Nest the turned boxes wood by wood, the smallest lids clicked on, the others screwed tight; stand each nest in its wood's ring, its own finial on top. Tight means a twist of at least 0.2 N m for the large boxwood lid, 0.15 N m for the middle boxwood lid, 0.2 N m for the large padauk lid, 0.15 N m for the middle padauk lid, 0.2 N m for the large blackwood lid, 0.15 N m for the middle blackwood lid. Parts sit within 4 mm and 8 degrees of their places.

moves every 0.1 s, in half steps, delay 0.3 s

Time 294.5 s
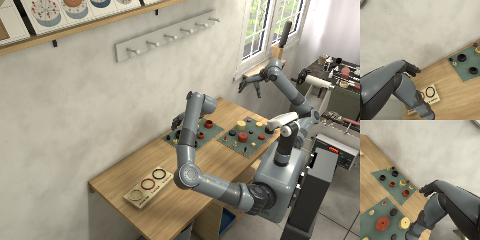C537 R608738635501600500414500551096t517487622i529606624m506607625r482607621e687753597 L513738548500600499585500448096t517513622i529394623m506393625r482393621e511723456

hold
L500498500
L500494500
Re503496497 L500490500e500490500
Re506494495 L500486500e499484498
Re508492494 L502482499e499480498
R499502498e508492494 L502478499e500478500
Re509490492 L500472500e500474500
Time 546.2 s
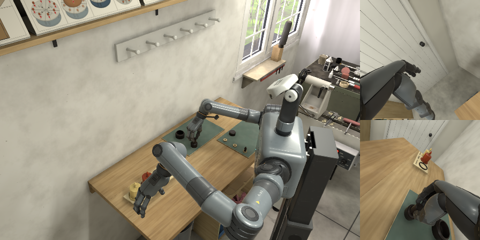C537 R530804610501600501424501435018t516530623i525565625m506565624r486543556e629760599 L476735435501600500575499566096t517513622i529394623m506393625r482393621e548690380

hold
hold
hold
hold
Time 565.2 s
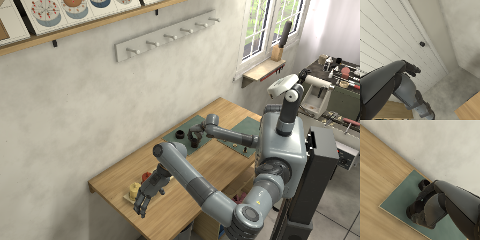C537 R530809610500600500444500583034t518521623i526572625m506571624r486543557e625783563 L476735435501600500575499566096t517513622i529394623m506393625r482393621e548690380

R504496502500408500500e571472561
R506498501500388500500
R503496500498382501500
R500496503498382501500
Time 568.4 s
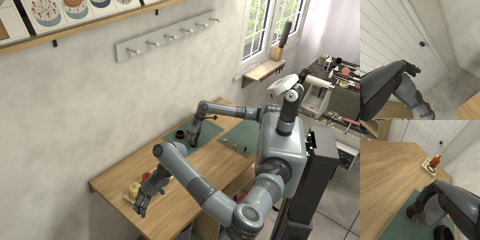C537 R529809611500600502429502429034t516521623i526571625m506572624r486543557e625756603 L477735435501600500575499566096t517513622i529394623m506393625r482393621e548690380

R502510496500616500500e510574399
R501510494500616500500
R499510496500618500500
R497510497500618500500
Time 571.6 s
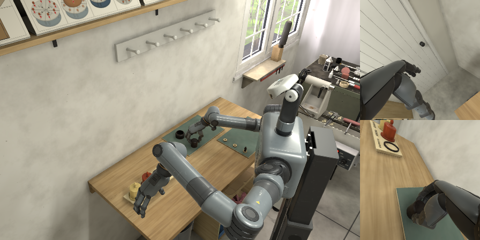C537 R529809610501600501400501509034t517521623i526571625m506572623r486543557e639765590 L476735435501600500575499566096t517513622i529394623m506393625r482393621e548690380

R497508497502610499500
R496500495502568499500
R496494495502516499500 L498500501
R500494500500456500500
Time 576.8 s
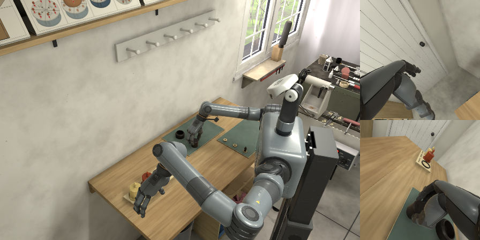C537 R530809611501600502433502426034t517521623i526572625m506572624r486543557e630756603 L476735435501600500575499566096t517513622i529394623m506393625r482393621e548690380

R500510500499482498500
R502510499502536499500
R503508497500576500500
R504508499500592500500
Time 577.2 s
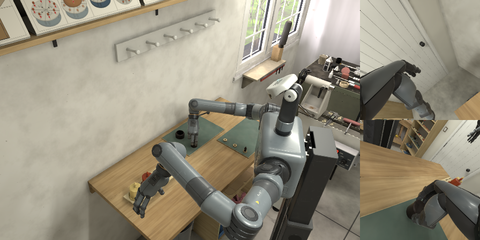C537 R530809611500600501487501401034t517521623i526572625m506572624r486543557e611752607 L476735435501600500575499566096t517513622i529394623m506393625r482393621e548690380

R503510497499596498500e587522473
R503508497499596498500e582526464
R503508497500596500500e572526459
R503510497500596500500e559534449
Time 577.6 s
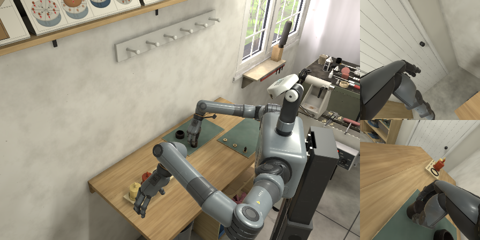C537 R530809611501600502431502427034t516521623i526571625m506572624r486543557e627755604 L476735435501600500575499566096t517513622i529394623m506393625r482393621e548690380

R502510496500596500500e541548436
R502510496500596500500e521562424
R500510497500590500500e501566419
R500510497500556500500
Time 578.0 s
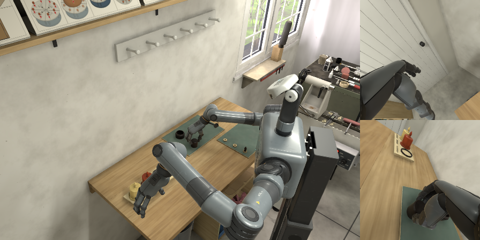C537 R530809610501600501400501491034t516521623i526571625m506572624r486543557e639762593 L476735435501600500575499566096t517513622i529394623m506393625r482393621e548690380

R500510497500520500500
hold
hold
R502512499499516498500
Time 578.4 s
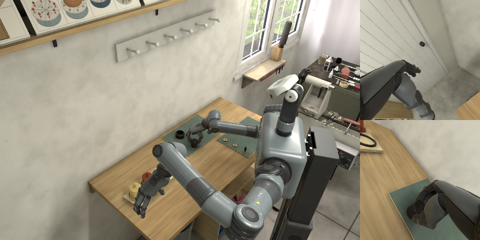C537 R529809610500600501405499532034t515521623i526571625m506572624r486543557e639771583 L476735435501600500575499566096t517513622i529394623m506393625r482393621e548690380

R502516499499532498500t508536487i499481495m500483494
R502518499499538498500
R500518500497538497500
R500520500497538497500
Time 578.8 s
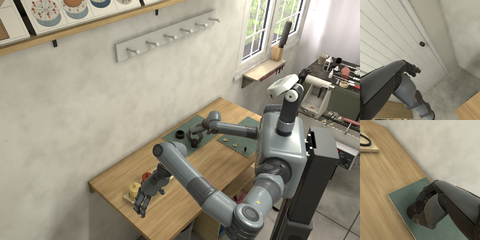C537 R529810610499600501410499543034t515522623i526571625m506572624r486543557e638773579 L476735435501600500575499566096t517513622i529394623m506393625r482393621e548690380

R500522500497538497500
R503522500499528496500
R503522500499518496500t504536487
R503522500497516497500
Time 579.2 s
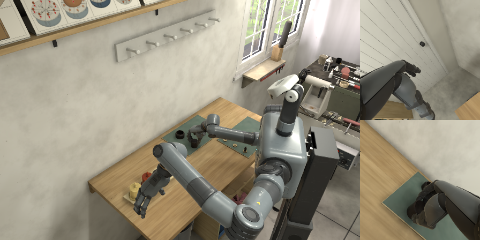C537 R529810610500600501423499563034t516521623i526571624m506572624r486543557e635777574 L476735435501600500575499566096t517513622i529394623m506393625r482393621e548690380

R504522502497516497500
R503524503497514497500
R503524503497516497500
R504524502497524497500
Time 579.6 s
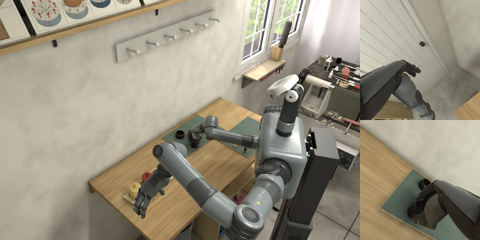C537 R529810609500600502433499574033t513522623i526571624m506573624r486543557e631780570 L476735435501600500575499566096t517513622i529394623m506393625r482393621e548690380

R504526502497532497500
R504526502497528497500
R498502504500488500500
hold
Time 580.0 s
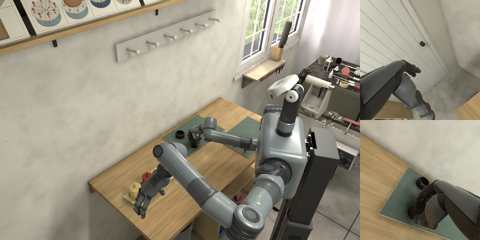C537 R529810609500600502445498584033t511522623i526570624m506573624r486543557e628782566 L476735435501600500575499566096t517513622i529394623m506393625r482393621e548690380

hold
hold
hold
R500486500t505536487i498481494 L499502498
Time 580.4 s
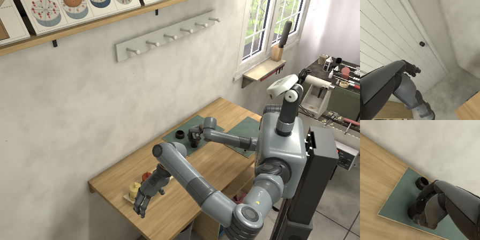C537 R529810610499600502441498581034t513522623i526571625m506572624r486543557e629781567 L476735436501600500575499566096t517513622i529394623m506393625r482393621e548690380

R500472500
R498476501
hold
hold
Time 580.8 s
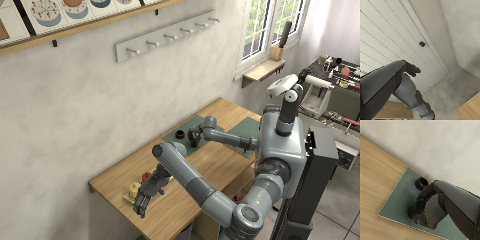C537 R529807610500600501441499581033t512522623i526571624m506573624r486543557e628781568 L476735435501600500575499566096t517513622i529394623m506393625r482393621e548690380

hold
R501500502 L498500501
hold
R503500500 L501500502
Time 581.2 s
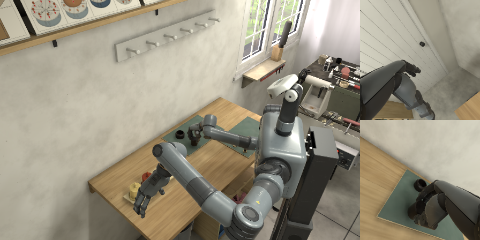C537 R528806610499600502441498581033t511522623i526571624m506573624r486543557e628781568 L476735435501600500575499566096t517513622i529394623m506393625r482393621e548690380

R503500500
hold
hold
R501500502
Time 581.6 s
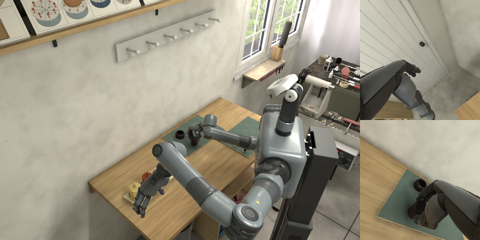C537 R529806610499600502441498581033t511522623i526571624m506573624r486543557e628781568 L476735435501600500575499566096t517513622i529394623m506393625r482393621e548690380

hold
R498486501
R497462503500498500500
R482450520499482498500
R457452548499454498500
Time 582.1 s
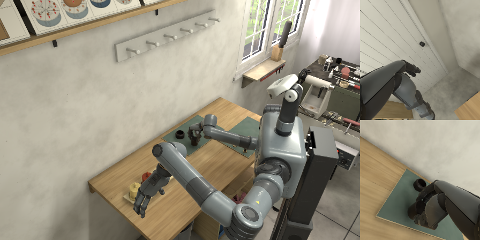C537 R529806610500600501441499581033t511522623i526571624m506573624r486543557e628781568 L476735435501600500575499566096t517513622i529394623m506393625r482393621e548690380

R436468570499432498500
R426486581500424500500t506535488
R433494576501432502500
R449494557501446502500
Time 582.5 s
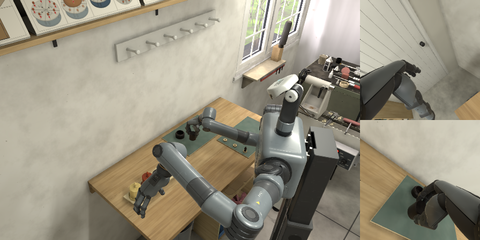C537 R522796617501600501424500565033t511522623i526571624m506573624r486543557e621776581 L476735435501600500575499566096t517513622i529394623m506393625r482393621e548690380

R468494534500464503500
R484496515500484503500
R495498507501494502500
hold
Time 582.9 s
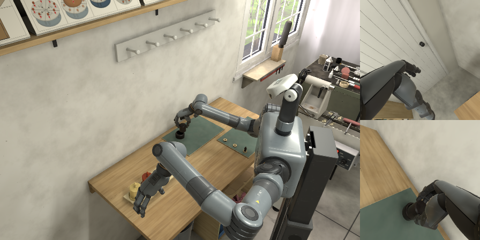C537 R510795631502600501404501527033t510522622i526570624m506573624r486543557e613769592 L476735436501600500575499566096t517513622i529394623m506393625r482393621e548690380

hold
hold
hold
R500500497
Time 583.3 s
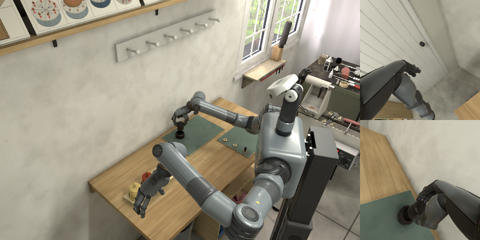C537 R508794633501600501402500519033t510522622i526570624m506573624r486543557e611767594 L476735435501600500575499566096t517513622i529394623m506393625r482393621e548690380

R500502497
R500516497
R497532497
R499532498
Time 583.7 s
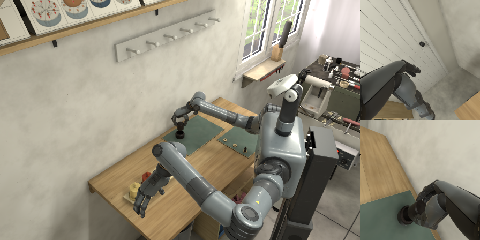C537 R508794633500600501402500519033t510522622i526570624m506573624r486543557e611767594 L476735435501600500575499566096t517513622i529394623m506393625r482393621e548690380

R500522500
R502516499
R500514497
R499512498
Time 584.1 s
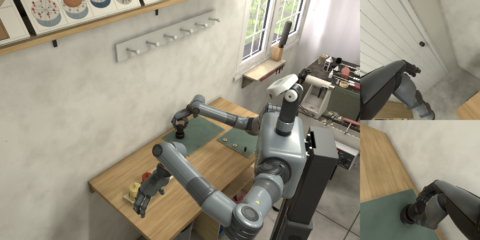C537 R508800632500600501402500519033t510522622i526570624m506573624r486543557e611768593 L476735435501600500575499566096t517513622i529394623m506393625r482393621e548690380

R500510500
R500506500
hold
hold
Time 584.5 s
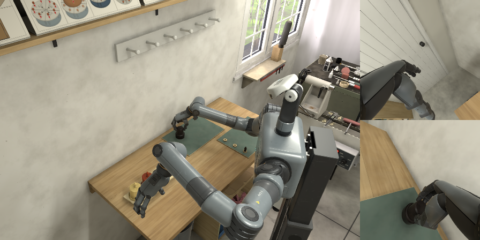C537 R508803632500600501402500519033t510522622i526570624m506573624r486543557e611769592 L476735435501600500575499566096t517513622i529394623m506393625r482393621e548690380

hold
hold
hold
R499498498
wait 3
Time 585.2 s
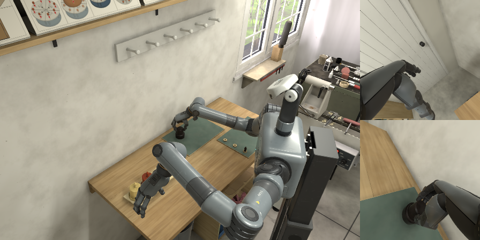C537 R507803632500600501402500519033t510522622i526570624m506573624r486543557e611769592 L476735435501600500575499566096t517513622i529394623m506393625r482393621e548690380

R502512499t504519496i499491498m500490497
R502522499t500499500i500499500m500499500
R500520500i500501500m500501500
R500512500t500499500i500502500m500502500
Ri500502500m500502500
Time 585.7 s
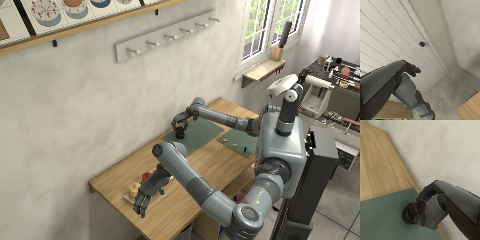C537 R507804632500600501402500519034t510521623i526570624m506573624r486543557e611769592 L476735435501600500575499566096t517513622i529394623m506393625r482393621e548690380

Rt500499500i500503500m500502500
Rt503492500i501508500m500508500r500498504
R501496502t505487500i501513500m500513500r500498506
R510476502t505487500i501514500m500514500r500498507
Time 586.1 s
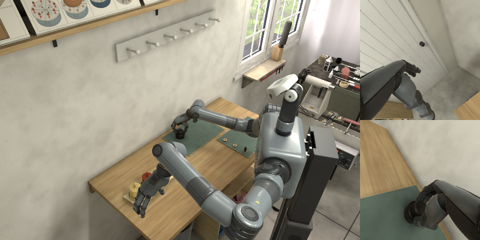C537 R508808632500600501402500519039t510519623i526573625m506575625r486543557e612769591 L476735435501600500575499566096t517513622i529394623m506393625r482393621e548690380

R528458506i501509500m500508500r500499505
R569458511t502496501m500502500r500499504
R606472516m500499500
R625486520t501500500
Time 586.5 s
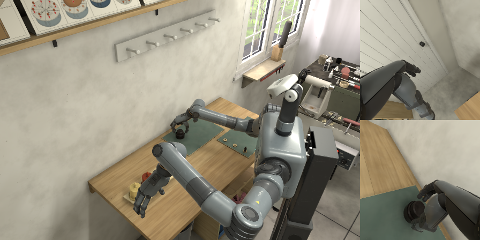C537 R509804632500600501402500519066t515506623i527588625m506590625r487541563e614769592 L476735435501600500575499566096t517513622i529394623m506393625r482393621e548690380

R627496520t501501500
R626500518
R626502518
R628502517
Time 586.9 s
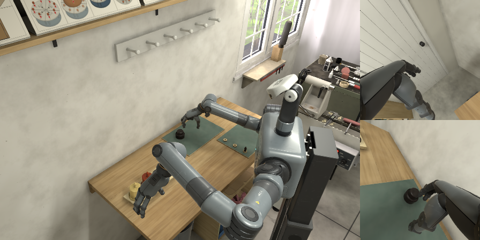C537 R528799635500600502402500519070t516503624i527589625m506590625r487540566e630768591 L476735435501600500575499566096t517513622i529394623m506393625r482393621e548690380

R628502514
R627502513 L502498499
R628500514499502498500
R628502514e556480449 L500500500
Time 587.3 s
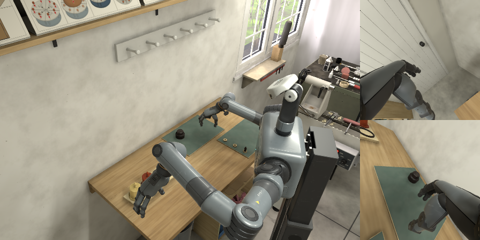C537 R559799639500600502402500519069t517504624i527589625m506590625r487540566e655763581 L476735435501600500575499566096t517513622i529394623m506393625r482393621e548690380

R629502513499500498500
R628502512
R627502510
R626502508
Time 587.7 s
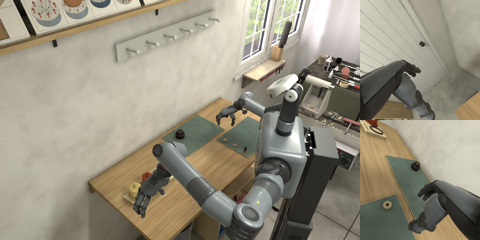C537 R587799642500600501402500519069t517504624i527589625m506590625r487540566e669759570 L476735435501600500575499566096t517513622i529394623m506393625r482393621e548690380

R626500508
R627500507
R626500506e504504476
R625502504e498510481
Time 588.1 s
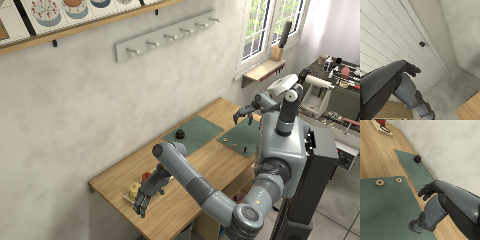C537 R615799645500600501402500519069t517504624i527589625m506590625r487540566e677753561 L476735435501600500575499566096t517513622i529394623m506393625r482393621e548690380

R617504505
R596506504
R568506501
R537506501
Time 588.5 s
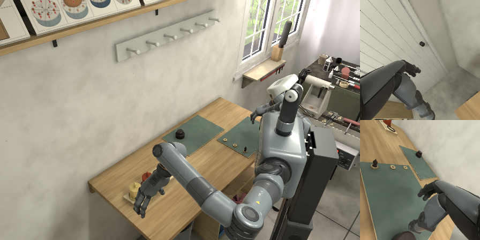C537 R643799647500600501402500519069t517504624i527589625m506590625r487540566e678752557 L476735435501600500575499566096t517513622i529394623m506393625r482393621e548690380

R514504501
hold
hold
hold
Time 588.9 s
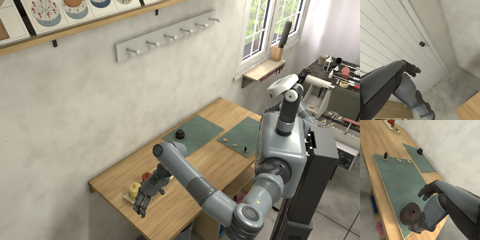C537 R656800647500600501402500519069t517504624i527589625m506590625r487540566e679751557 L476735435501600500575499566096t517513622i529394623m506393625r482393621e548690380

hold
R497524503
R495546504
R495546504 L498500501
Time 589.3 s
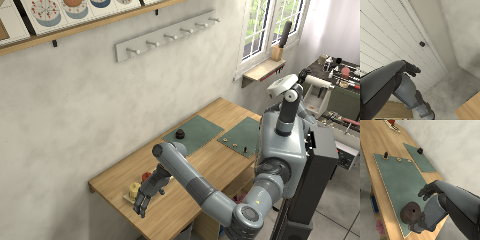C537 R656800647501600501402501519069t517504624i527589625m506590625r487540566e679751557 L476735435501600500575499566096t517513622i529394623m506393625r482393621e548690380

R498536501
R500524500
R500512500
R500504500
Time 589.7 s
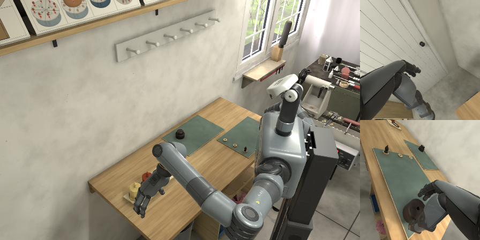C537 R655808648501600501402501519069t517504624i527589625m506590625r487540566e678753558 L476735435501600500575499566096t517513622i529394623m506393625r482393621e548690380

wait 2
Rt500503500i500497500m500497500
Rt500505500i500495500m500495500
Rm500495500
Rt500505500i500495500m500495500
